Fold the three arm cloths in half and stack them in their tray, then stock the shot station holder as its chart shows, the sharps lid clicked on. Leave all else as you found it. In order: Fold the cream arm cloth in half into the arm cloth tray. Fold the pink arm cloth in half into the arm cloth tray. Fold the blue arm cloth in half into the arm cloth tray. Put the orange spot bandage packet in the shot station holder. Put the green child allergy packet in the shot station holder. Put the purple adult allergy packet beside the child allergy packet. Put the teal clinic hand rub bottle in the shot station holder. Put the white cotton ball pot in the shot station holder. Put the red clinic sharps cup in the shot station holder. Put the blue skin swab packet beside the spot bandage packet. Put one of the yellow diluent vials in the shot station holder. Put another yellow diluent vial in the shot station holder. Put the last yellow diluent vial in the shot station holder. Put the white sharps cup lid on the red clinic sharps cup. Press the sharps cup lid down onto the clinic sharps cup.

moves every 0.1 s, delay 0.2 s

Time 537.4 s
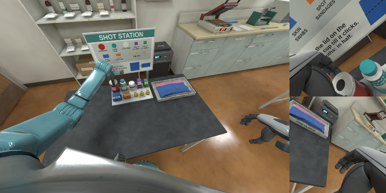C552 R608603285500600500522500598062t515508624i521586625m504585625e630516205 L439625384498600502536502407053t516490625i521422625m504422625e420591294

hold
hold
hold
hold
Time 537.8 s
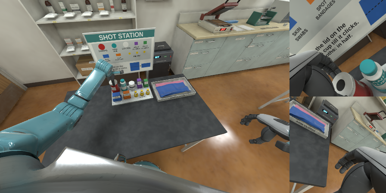C552 R608603285500600500522500598062t515508624i521586625m504585625e630516205 L439625384498600502536502407053t516490625i521422625m504422625e420591294

hold
L500499500501501500500
L500497499502501500500
L500497498505500501500
L501497497508500502500
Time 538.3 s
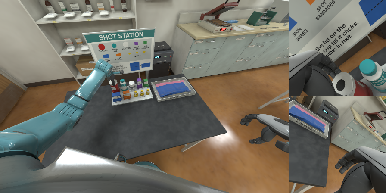C552 R608603285500600500522500598062t515508624i521586625m504585625e630516205 L439625384498600503535503407053t516490625i521422625m504422625e420591293

L502498496509500503500
L502499496509500503500
L501501498
L500502499502500501500
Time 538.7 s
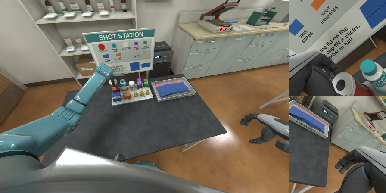C552 R608603285500600500522500598062t515508624i521586625m504585625e630516205 L439623383495599514535514408053t516490625i521422625m504422625e418594290

L500502500
hold
hold
hold
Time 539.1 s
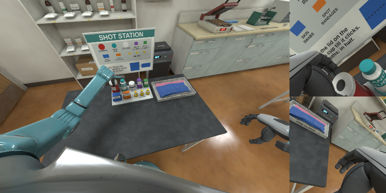C552 R608603285500600500522500598062t515508624i521586625m504585625e630516205 L440624383494598517535518408053t516490625i521422625m504422625e418595288

hold
L500502500
hold
L499502501
hold
L499500502
L500500502
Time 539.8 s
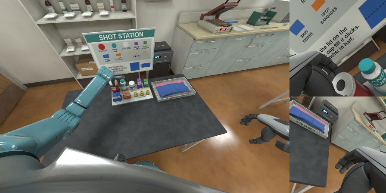C552 R608603285500600500522500598062t515508624i521586625m504585625e630516205 L440625383494598517535518408053t516490625i521422625m504422625e418595288

L500501503499500500500
L499501502498500499500
L499501502497500499500
L499501502496500499500
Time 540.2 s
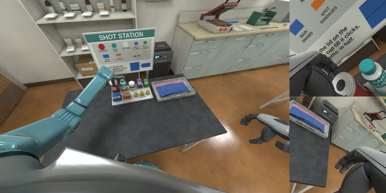C552 R608603285500600500522500598062t515508624i521586625m504585625e630516205 L439625384494598516535517408053t516490625i521422625m504422625e418595288

L500501501495500498500
L500502501495500498500
L500501501495500498500
L499501501495500498500
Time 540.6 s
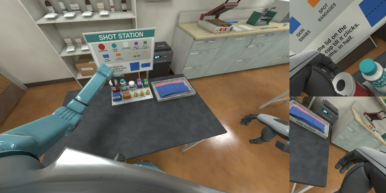C552 R608603285500600500522500598062t515508624i521586625m504585625e630516205 L439626384496599511535511407053t516490625i521422625m504422625e419594290

L500501501495500498500
L500502501
L500502500
L499502499499500500500
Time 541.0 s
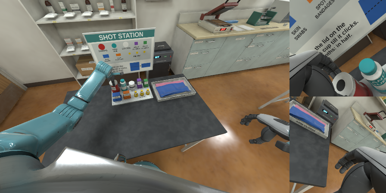C552 R608603285500600500522500598062t515508624i521586625m504585625e630516205 L439626384499600503536504407053t516490625i521422625m504422625e420592293

L499502499
L500503500
L500503500
L500504500
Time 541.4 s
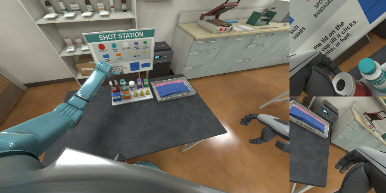C552 R608603285500600500522500598062t515508624i521586625m504585625e630516205 L439627384499600502536502407053t516490625i521422625m504422625e421592293

L500500500
hold
hold
hold
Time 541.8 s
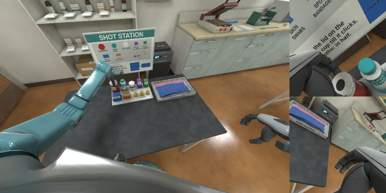C552 R608603285500600500522500598062t515508624i521586625m504585625e630516205 L439627384499600502536502407053t516490625i521422625m504422625e421592293

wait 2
Lt500495500i500503500m500502500
Lt500501500i500501500m500501500
Li500499500m500499500
Lt500501500i500498500m500498500
Lt500502500i500497500m500497500
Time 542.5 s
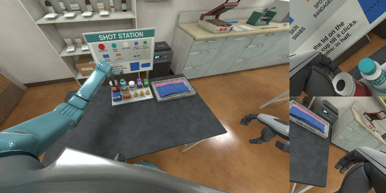C552 R608603285500600500522500598062t515508624i521586625m504585625e630516205 L439627384499600502536502407055t515492625i521422625m504422626e421592293

Lt500503500i500497500m500497500
Lt500506500i500491500m500491500
Lt500503500
Lt500501500
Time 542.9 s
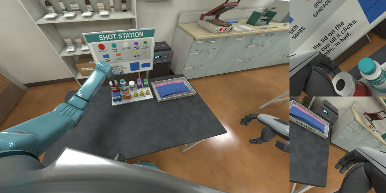C552 R608603285500600500522500598062t515508624i521586625m504585625e630516205 L439627384499600502536502407059t515493625i521419625m504419626e421592293

hold
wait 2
L500497500
L500493500
L499491500
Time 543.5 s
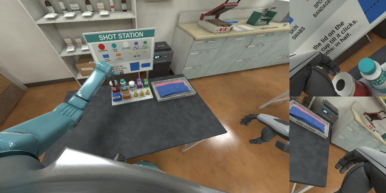C552 R608603285500600500522500598062t515508624i521586625m504585625e630516205 L439627384499600502536502407070t515496625i521411625m504411626e421592293

L500491499t500499500i500503500m500502500
L501491499i500501500m500501500
L501492498t500495500i500504500m500502500
L501496497499500499500t500497500i500504500m500504500
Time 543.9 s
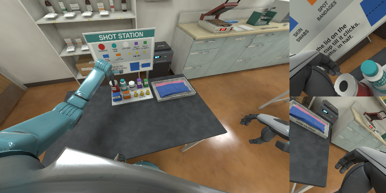C552 R608603285500600500522500598062t515508624i521586625m504585625e630516205 L439624384499600502536502407069t515496625i521412625m504412626e420591294

L501499497t500497500
L501500498t500501500i500501500m500500499
Lt500497500i500503500m500501500
Lt500499500i500501500
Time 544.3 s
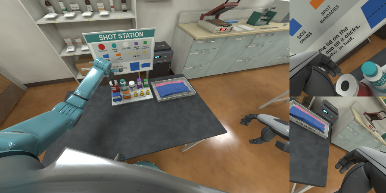C552 R608603285500600500522500598062t515508624i521586625m504585625e630516205 L439622383500600501536501407062t516493625i521416625m504415626e420591294

Li500501500m500501500
Lt500495500i500504500m500502500
Lt499497500i500502500m500504500
Lt499496500
Lt500498500i500502500m500501500
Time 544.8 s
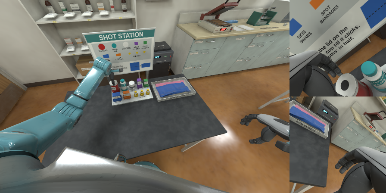C552 R608603285500600500522500598062t515508624i521586625m504585625e630516205 L440622383500600501536501407058t516490625i521419625m504416625e420591294

Lt500499500i500499500m499500500
Lt500498500i500502500m500502500
L500501500t500494499i500505499m500504499
Lt500497500i500503500m500503500
Lt500497500i500502500
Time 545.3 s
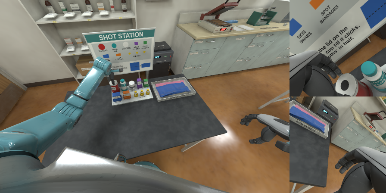C552 R608603285500600500522500598062t515508624i521586625m504585625e630516205 L440622383500600501536501407050t515486625i521421625m504420625e420591294

Lm500501500
hold
Lt500494499i500504500m500502500
Lt500499500i500500501m500500501
Lt500496499i500502500m500501500
Lt500501500i501500500m500502500
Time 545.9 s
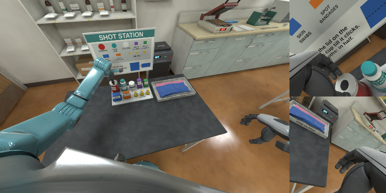C552 R608603285500600500522500598062t515508624i521586625m504585625e630516205 L440622383500600501536501407040t515480624i521426625m504424625e420591294

Lt500499500i500504500m500503500
Li500502500m500501500
Lt500495499i500504499m500501499
Lt500501500i500501500m500501500
Lt500497500i500503500m500502500
Lt500501500i500499500
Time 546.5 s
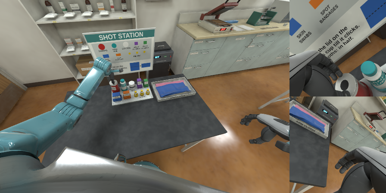C552 R608603285500600500522500598062t515508624i521586625m504585625e630516205 L440622383500600501536501407034t515477624i521430625m504426625e420591294

L500501500t500499500i500501500
L500502500t500495499i500504499m500502499
L500504500t500497500i500503500m500505500
L500504500
Lt500502501i500498501m500500501
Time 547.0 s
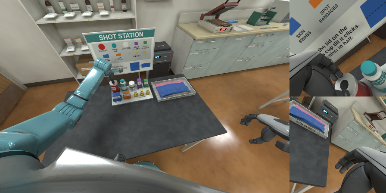C552 R608603285500600500522500598062t515508624i521586625m504585625e630516205 L440622383500600501536501407031t515476624i521431625m504428625e420591293

L500501500t500498500i500502500m500499500
Lt500500501i500501500m500501500
Lt500499500i500502500
Lt500495499i500504499m500503499
Lt500499500i500499500m500501500
L500502500i500498500
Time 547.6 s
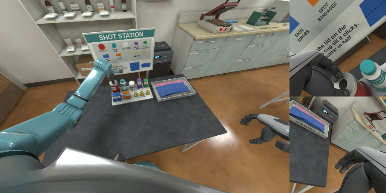C552 R608603285500600500522500598062t515508624i521586625m504585625e630516205 L440623383500600501536501407026t515474624i521434625m504432625e420591293

L500505500
L500507500
L500510499t500501500
L500513499
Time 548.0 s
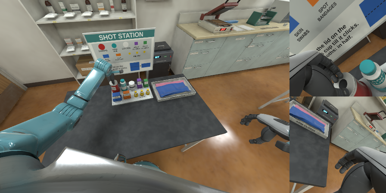C552 R608603285500600500522500598062t515508624i521586625m504585625e630516205 L440624383500600501536501407024t515472624i521434625m504433625e420591293

L500514499
L500516499m500499501
L500517499
L500518499t501497500i500502500m500501500
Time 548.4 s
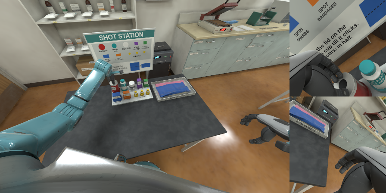C552 R608603285500600500522500598062t515508624i521586625m504585625e630516206 L440624384501600502536502407024t515472624i521433625m504433625e420592294

L500519499t501493499i500505499m500502499
Lt501492499
hold
Lm500501500
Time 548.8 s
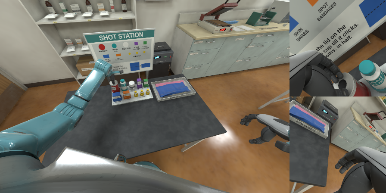C552 R608603285500600500522500598062t515508624i521586625m504585625e630516206 L440624384501600502535501406021t514472623i521436625m504435624e420592294

Lt502495499
Lt502503501i500495501m500498501
Lt502503502m500497501
Lt503503502i500494501
L498519499499499502500t503503502i500495501m500496501
Li500496501m500497501
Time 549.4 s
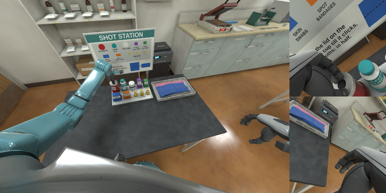C552 R608603285500600500522500598062t515508624i521586625m504585625e630516206 L440624384501600502535501406021t513472623i521437624m504435624e420592294

Lt503503502
Li500497501m500498501
Lt504503502
L499518498i500498501m500499501
L499516498
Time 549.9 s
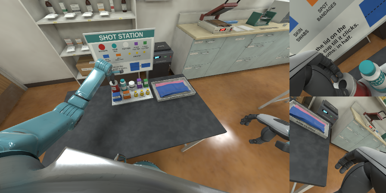C552 R608603285500600500522500598062t515508624i521586625m504585625e630516206 L440624384501600501536501407025t514473624i521432625m504432625e421591295

L499514498t504504501
L499513498t504506501i500497500m500498500
L499512499t504508501i500495500m500496500
Lt504507501i500497500m500497500
Lt503511500i500493500m500493500
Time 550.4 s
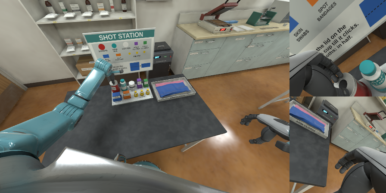C552 R608603285500600500522500598062t515508624i521586625m504585625e630516206 L439624384500600501536501407026t515473625i521432626m504432626e421591294

L500512499t502509500i500496500m499496500
Lt502515500i499490500m499491500
Lt502513501i500493500m500495501
L500511499t501519501i500488500m500490501
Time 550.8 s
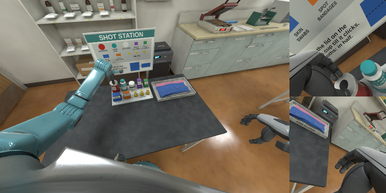C552 R608603285500600500522500598062t515508624i521586625m504585625e630516206 L439624384500600502536501407033t516475624i521428625m504427625e421591294

Li500497500m500496500
Lt500510499i500497500m500496499
Lt500508499i500496500m500496500
L499507499t500506499i500496500
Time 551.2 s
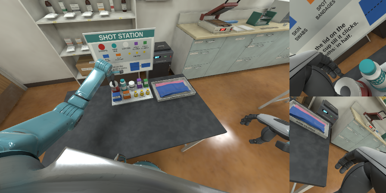C552 R608603285500600500522500598062t515508624i521586625m504585625e630516206 L439625384500600500536500407060t517494625i521418625m504419626e421591294

L500506499501500501500t500505499i500495500m500495500
L500505499
Lt499504500i500495500m500495500
Li500497500
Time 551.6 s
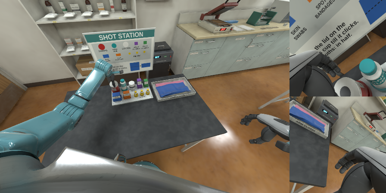C552 R608603285500600500522500598062t515508624i521586625m504585625e630516205 L439625384500600500536500407071t517500623i521414625m504414626e421591294

Lt499502501
L500506499500500501500t498502500
L500508499t498501500
L500511498t498500500
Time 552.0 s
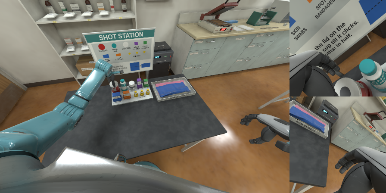C552 R608603285500600500522500598062t515508624i521586625m504585625e630516205 L439625384500600501536501407076t516501624i521410625m504409626e421591294

L499513498t499499500
L499516498
L499518498t499498501
L499520499t499497501
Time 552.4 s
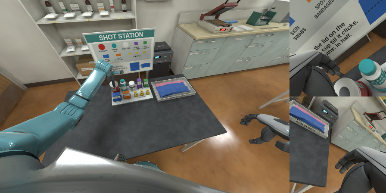C552 R608603285500600500522500598062t515508624i521586625m504585625e630516206 L439626384500600500536500407076t515501624i521410625m504409626e421591294

L498521498
L498522497t501495501
L498522497t501494501
Lt501493502
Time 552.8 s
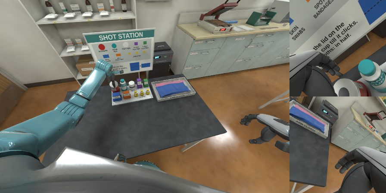C552 R608603285500600500522500598062t515508624i521586625m504585625e630516206 L439626385501600500536499407077t514502624i521410625m504409626e422591295

hold
Lt502492502
Lt503491502
Lt503490501
L498521498t503491501i500499500m501499500
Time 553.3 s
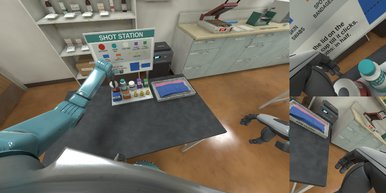C552 R608603285500600500522500598062t515508624i521586625m504585625e630516206 L439626385501600499536499407077t513501624i521410625m504409626e422591295

L498518498
L498516498t503491502i500499500
L498514498t504491502
L498512498t504490502
L498512499
L498511499t503490501
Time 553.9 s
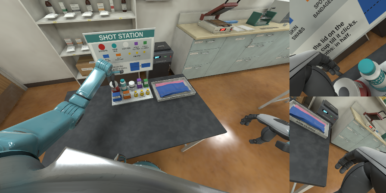C552 R608603285500600500522500598062t515508624i521586625m504585625e630516206 L439626384501600499536498407077t514500624i521409625m504408626e422591295

L499509499
L499508500
L499506500
L499504500
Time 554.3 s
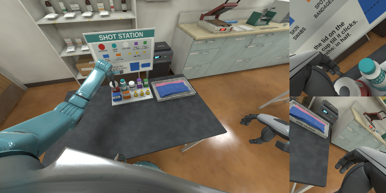C552 R608603285500600500522500598062t515508624i521586625m504585625e630516206 L439626384500600499536499407075t516499625i521409625m505408626e421591295

L499501500
L499498501
L499497501t500494500
L499496500t499498500
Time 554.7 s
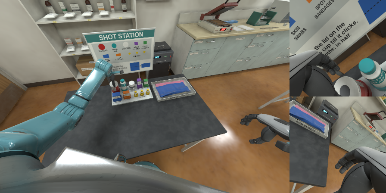C552 R608603285500600500522500598062t515508624i521586625m504585625e630516205 L439625383499600500536500407072t517495625i521409625m505408626e421591294

L500495500t499501500
L500496500t498506500
Lt499507499
Lt499506499
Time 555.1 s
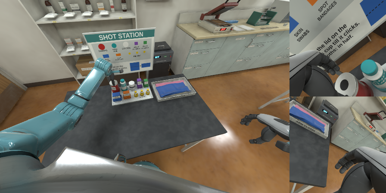C552 R608603284500600500522500598062t515508624i521586625m504585625e630516205 L439623383499600500536501407067t517491625i521409625m505408626e421591294

hold
hold
L500501500t500499500i500501500m500501500
L500503500500500499500t500499500
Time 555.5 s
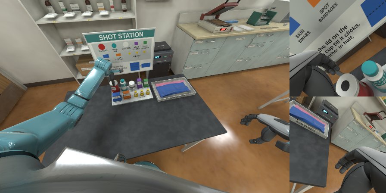C552 R608603285500600500522500598062t515508624i521586625m504585625e630516205 L439623383499600501536501407074t515498624i521409625m505408626e421591294

L500504501
L501505501
L501505501501500500500
L501505500
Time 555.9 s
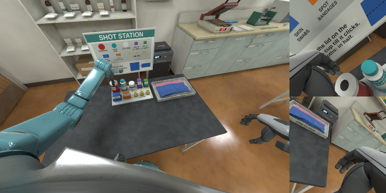C552 R608603285500600500522500598062t515508624i521586625m504585625e630516205 L439624384500600501536501407073t515497624i521409625m505409626e421591294

L500505500
L500505500
L500504501
L501503501
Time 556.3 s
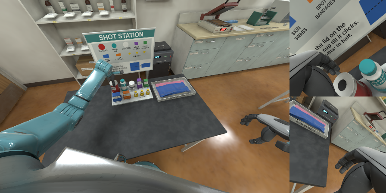C552 R608603285500600500522500598062t515508624i521586625m504585625e630516205 L439626384500600502536502407073t515497624i521410625m505409626e421592293

hold
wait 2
Lt500495500i500505500m500505500
hold
Lt500495500i500505500m500505500
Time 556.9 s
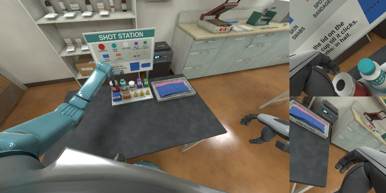C552 R608603285500600500522500598062t515508624i521586625m504585625e630516205 L439627384500600502536502407073t515497624i521410625m505409626e422592293

Lt500495500i500505500m500505500
Lt499495500i500505500m500505500
Lt499496500i500505500m500505500
Lt500496500i500505500m500506500
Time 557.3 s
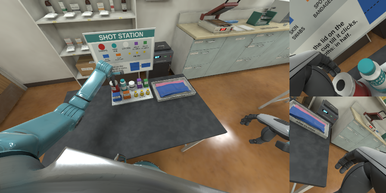C552 R608603285500600500522500598062t515508624i521586625m504585625e630516205 L439627384500600502536502407061t516491624i521416625m505415626e422592293

Lt500501500i501500500m500506500
Lt500496500i500501500m500501499
Lt500491500i500504500
Lt500488499i499506499m500501499
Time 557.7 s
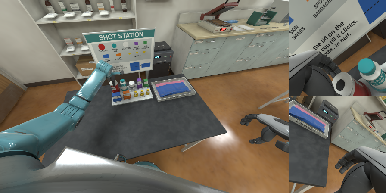C552 R608603285500600500522500598062t515508624i521586625m504585625e630516205 L439627384500600502536502407055t515490624i521420626m505421626e422592293

Lt500491499
Lt501490499i500507499m500505499
hold
hold
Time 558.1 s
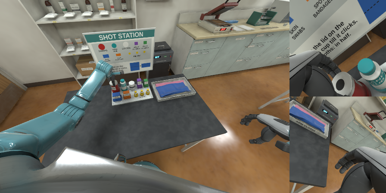C552 R608603285500600500522500598062t515508624i521586625m504585625e630516205 L439627384500600501536502407053t515488624i521420625m505419625e422592293

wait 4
L500499500
L500498500
L500497500
L500496500
L500496500
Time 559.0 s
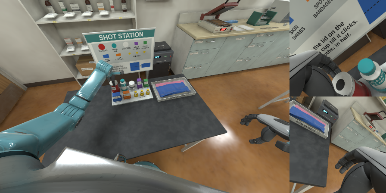C552 R608603285500600500522500598062t515508624i521586625m504585625e630516205 L439627384500600501536502407053t515488624i521420625m504420625e422592293

hold
hold
hold
hold
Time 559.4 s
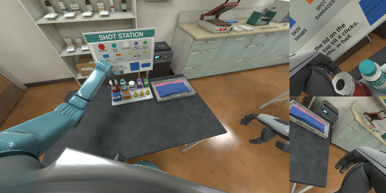C552 R608603285500600500522500598062t515508624i521586625m504585625e630516205 L439625384500600502536502407053t515488624i521420625m504420625e421592293

L500501500
L500502500
L500503500
L500503500
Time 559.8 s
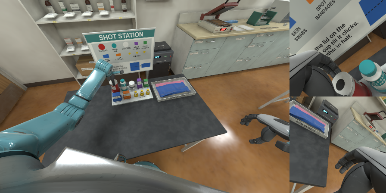C552 R608603285500600500522500598062t515508624i521586625m504585625e630516205 L439625384500600502536502407053t515488624i521420625m504420625e421592293

L500503500t499490499m500503500
hold
L500501500
hold
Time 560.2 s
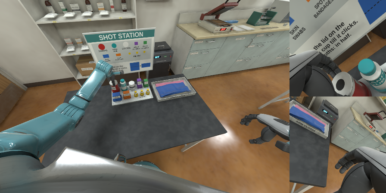C552 R608603285500600500522500598062t515508624i521586625m504585625e630516205 L439626384500600502536502407053t515488624i521420625m504420625e422592293

hold
Lt501494500i500504500m500502500
Lt500499500i500501500m500501500
Lt500501500i500499500m500499500
Lt500501500i500498500m500498500
Lt500502500i500498500m500497500
Lt500502500i500497500m500497500
